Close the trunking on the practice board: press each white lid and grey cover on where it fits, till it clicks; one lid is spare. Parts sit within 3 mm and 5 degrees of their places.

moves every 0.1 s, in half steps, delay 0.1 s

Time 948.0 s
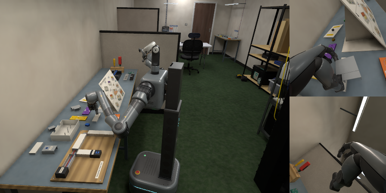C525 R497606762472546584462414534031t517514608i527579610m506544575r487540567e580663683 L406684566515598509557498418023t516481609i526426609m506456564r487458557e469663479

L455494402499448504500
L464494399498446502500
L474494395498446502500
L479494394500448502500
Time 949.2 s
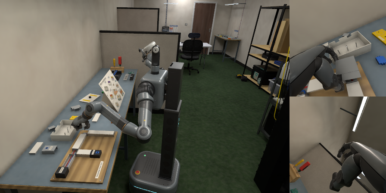C525 R497606762472546584462414534031t517514608i527579610m506544575r487540567e580663683 L399682505498598521598499518023t516481609i526426609m506456564r487458557e504665470

L508522488500492500500
hold
Lt507472488m500499499r500499499
L500500500500500498500
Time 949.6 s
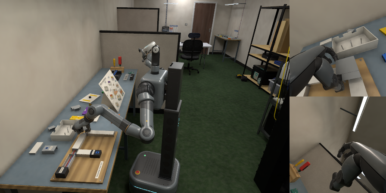C525 R497606762472546584462414534031t517514608i527579610m506544575r487540567e580663683 L400685503497598521597498523023t516481609i526426609m506456564r487458557e509667472

hold
L500500500
L500502502500502500500
L501506504498508502500
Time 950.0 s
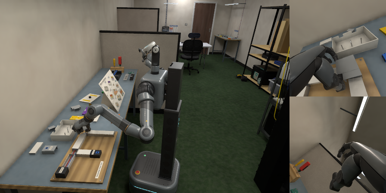C525 R497606762472546584462414534031t517514608i527579610m506544575r487540567e580663683 L400685503497598521597498523024t518481609i526426609m506455563r486457556e508667472

L501514506499512504500
L501516504501510504500
L500512502
L500506502500502502500
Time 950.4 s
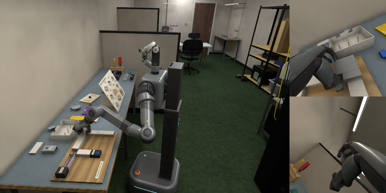C525 R497606762472546584462414534031t517514608i527579610m506544575r487540567e580663683 L400688504497598521599500517024t518481609i526426609m506455563r486457556e510667472

hold
L500500500
hold
Lt503473488
L500502498498502500500
L500502498496502501500
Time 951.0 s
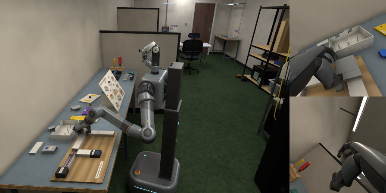C525 R497606762472546584462414534031t517514608i527579610m506544575r487540567e580663683 L400688504496598521599501516024t518481609i526426609m506455563r486457556e510667472

L500506500
L500508500
L500508500
L500508500
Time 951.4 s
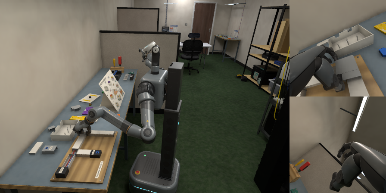C525 R497606762472546584462414534031t517514608i527579610m506544575r487540567e580663683 L400689504496598519599501515024t517481608i526426609m506455563r486457556e511667472

L500506500
L500504498
L500504498
hold
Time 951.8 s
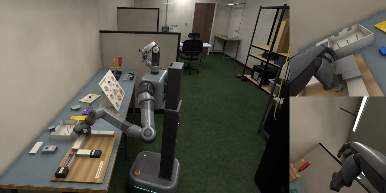C525 R497606762472546584462414534031t517514608i527579610m506544575r487540567e580663683 L400691504496598519599501515024t517481608i526426609m506455563r486457556e511668472

L500504500
L500506500
L500508500
L500500500
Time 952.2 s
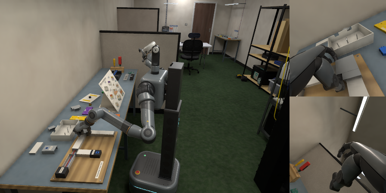C525 R497606762472546584462414534031t517514608i527579610m506544575r487540567e580663683 L400691504496598519599501515024t517481608i526426609m506455563r486457556e511668473

hold
hold
hold
hold
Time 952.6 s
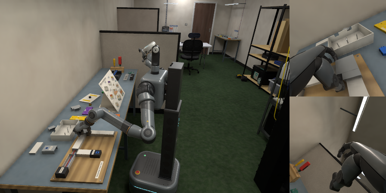C525 R497606762472546584462414534031t517514608i527579610m506544575r487540567e580663683 L400691504496598519599501515024t517481608i526426609m506455563r486457556e511668473

hold
Lt503479493i498521491
Lt501493499i499508498
Lt500501500i500500501
Lt500502500i500499500
Lt500502500i500498500
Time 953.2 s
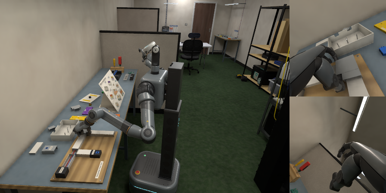C525 R497606762472546584462414534031t517514608i527579610m506544575r487540567e580663683 L400691504496598519599501515025t517482608i527425610m506455563r486457556e511668473

Lt500503500i500498499
Lt500504501i500497501
Li500497502
L500498498i500498501m500501502r500501502
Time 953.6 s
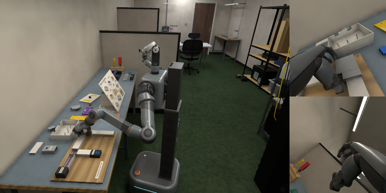C525 R497606762472546584462414534031t517514608i527579610m506544575r487540567e580663683 L400691504496598519599501515031t517485608i527421610m506455563r486457556e511668473

L500488498m500501505r500501505
L500478498i500501499m500500506r500501505
L500474502m500500506r500501505
L501480508m500500506r500501505
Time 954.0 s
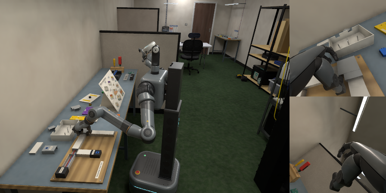C525 R497606762472546584462414534031t517514608i527579610m506544575r487540567e580663683 L400688503496598519599501515032t517487609i527421610m506456568r487458561e510667472

L505490517498502498500m500500505r500501505
L506496525496504499500m500500504
L503498518
L501500506
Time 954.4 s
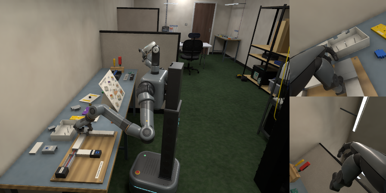C525 R497606762472546584462414534031t517514608i527579610m506544575r487540567e580663683 L401686507497598517599501513031t517487609i527421610m506456574r487459566e509667472

hold
hold
L501500504t500495499i499505499
L501498508
L502498510498500502500
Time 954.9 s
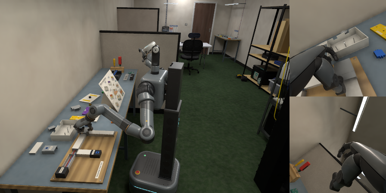C525 R497606762472546584462414534031t517514608i527579610m506544575r487540567e580663683 L401686508497598517599501513030t517486609i527422610m506456575r487459566e509667472

L504500510t500496499i500504499
L504502510498502500500t501498499
L501506506t500501500i500501500
L500508502t501500500i500501500
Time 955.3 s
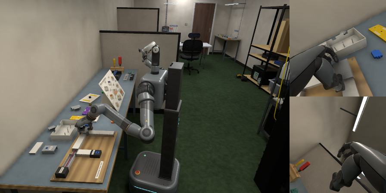C525 R497606762472546584462414534031t517514608i527579610m506544575r487540567e580663683 L402686510496599516599502513022t517480607i526428609m506456575r487459566e509667472

L500510500t500493499i499508498m500500498r500500499
L500512500t500498500i500501500m500501500r500500501
L500512500
L500514498i500496501m500500501
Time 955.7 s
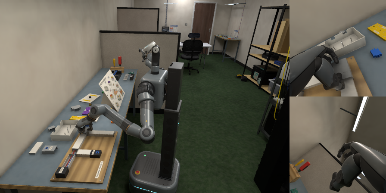C525 R497606762472546584462414534031t517514608i527579610m506544575r487540567e580663683 L402688510496599516599502512016t518477607i526433608m506456574r487459566e509667472

L500518498t499502501i500496501
L500520500i500496502
L500518502i500495502
L500518498t499503502i500496502
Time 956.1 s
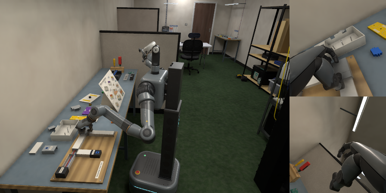C525 R497606762472546584462414534031t517514608i527579610m506544575r487540567e580663683 L402690510496599516599502512018t518478607i526430608m506456575r487459567e510668472

L500522498
L500526498i500496502
L500530498i500496503
L500534498t499503503
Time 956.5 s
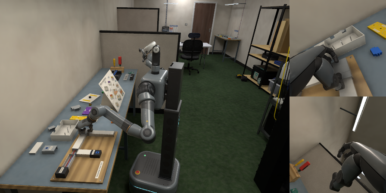C525 R497606762472546584462414534031t517514608i527579610m506544575r487540567e580663683 L402690510495599516599503512018t517478606i526430608m506456575r487459567e510668473

L500538498t499504503i500495504
L500542498
L500542498t499504503i500494504
L502540498
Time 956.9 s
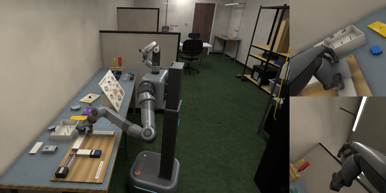C525 R498606762472546584463414534031t517514608i527579610m506544575r487540567e580663683 L402692510495599516599504512018t517478606i526429609m506456575r487459567e511668473

L502544498
L500548498
L493504497500500498500t499506505i500495503
hold
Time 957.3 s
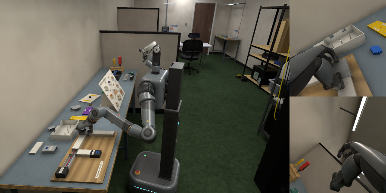C525 R498606762472546584463414534031t517514608i527579610m506544575r487540567e580663683 L402692510494599515599504512018t517477605i526429608m506456575r487459567e511668473

Lt499506504
Lt500502503i500501500
Li500502499
L500512500t500502502i500504498
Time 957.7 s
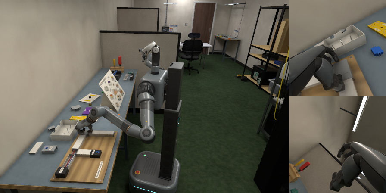C525 R497606762472546584462414534031t517514608i527579610m506544575r487540567e580663683 L401691510495599515599503512024t517481609i527424611m506456575r487459567e510668473

Lt500502501
L500498500t500509502i500495500
L498472498502500500500t500510502
L484444493501500504500t500510501
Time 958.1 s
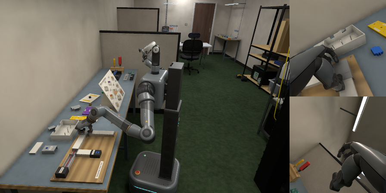C525 R497606762472546584462414534031t517514608i527579610m506544575r487540567e580663683 L401691510496599515599503512024t517482610i526427610m506456575r487459567e509668473

L465428486498498511500t500500498
L441430476495496515500t500497498
L419436467492494522500t500496498
L404454460494492521500
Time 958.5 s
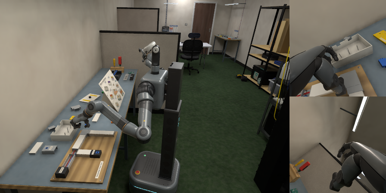C525 R497606762472546584462414534031t517514608i527579610m506544575r487540567e580663683 L394677507489598514599509513033t517488609i527422610m506456575r487459567e502666471

L393474456498494513500e427480499
L389494454503494504500e419474502
L386508453506494497500
L388524453510496488500
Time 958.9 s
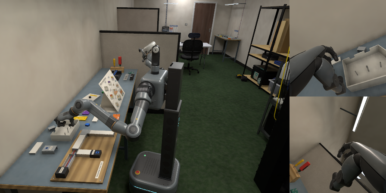C525 R497606762472546584462414534031t517514608i527579610m506544575r487540567e580663683 L371671498480597511597518518031t517486609i527422610m506456575r487459567e486661471

L390542454515498479500
L401556458516498475500
L419564463518498473500
L441564476514500477500
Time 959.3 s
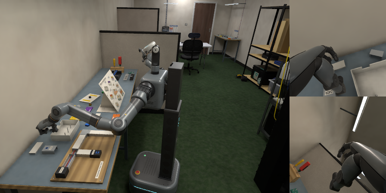C525 R497606762472546584462414534031t517514608i527579610m506544575r487540567e580663683 L348678488494598521598502521031t517486608i527422610m506456575r487459567e463655478

L465556488510500486500
L485542495503500493500
L495522497
L500506500500500500500
